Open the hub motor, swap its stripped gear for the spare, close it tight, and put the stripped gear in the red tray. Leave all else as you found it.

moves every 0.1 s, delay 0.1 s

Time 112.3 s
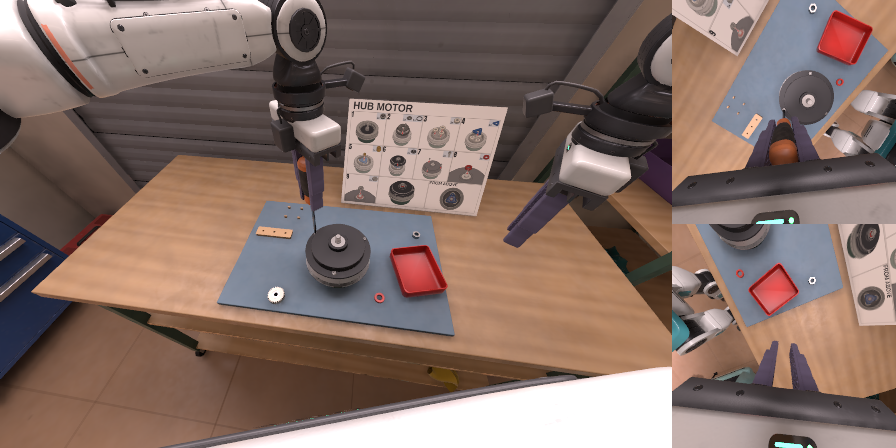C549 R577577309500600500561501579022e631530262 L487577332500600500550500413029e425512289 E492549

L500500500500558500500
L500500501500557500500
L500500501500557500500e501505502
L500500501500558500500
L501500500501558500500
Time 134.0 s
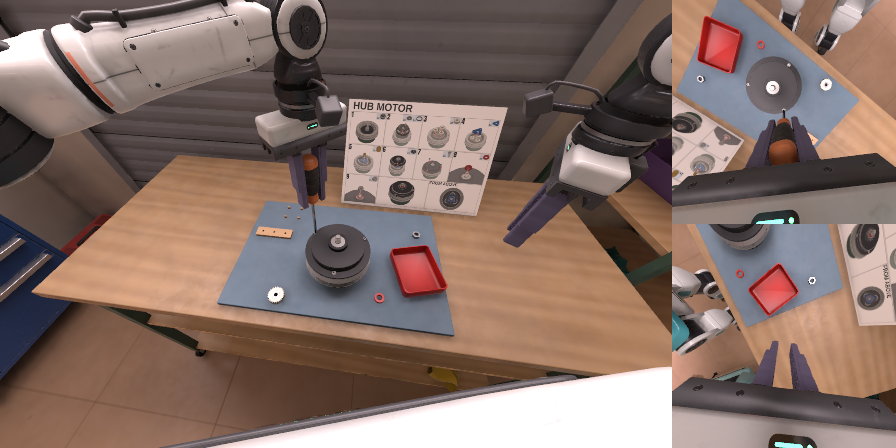C549 R577577309500600500561501579022e631530262 L487577332500600500414500449029e425518290 E492549

L500500501500558500500
L501501500500553500500e501503501
L501502500500533500500
L500502500500507500500
L500501500500477500500
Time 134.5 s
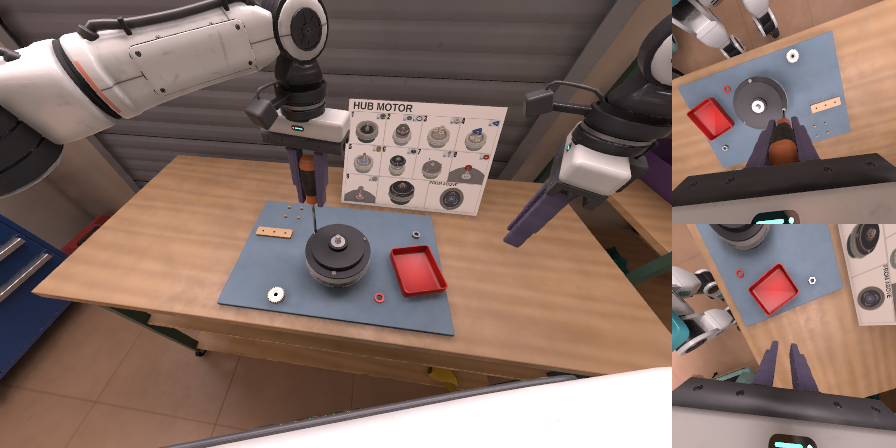C549 R577577309500600500561501579022e631530262 L487577332500600500405500530029e425520291 E492549

L499501500500454500500e499496499
L499501500500444500500
L499501500500442500500
L500501500500442500500e500496499
L500501499500442500500
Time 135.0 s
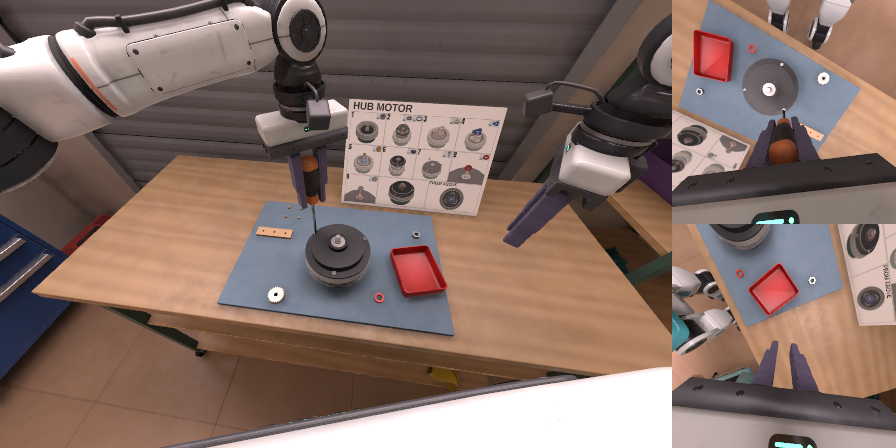C549 R577577309500600500561500579022e631530262 L487577332500600500425500434029e425518290 E492549

L500501499500443500500e499494498
L500501499500443500500
L500501500500442500500
L500500500500442500500e501494499
L500500499500442499500
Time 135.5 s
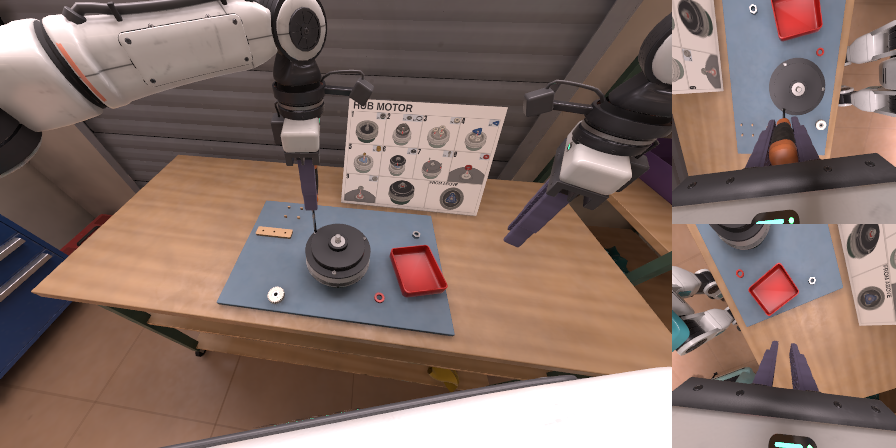C549 R576576309500600500561501579022e631530262 L487577332500600500526500403029e425515290 E492549

L501501499500442499500e499493498
L501500500500443500500
L501500500500443500500
L500500500500442500500e501493498
L500500500500442499500
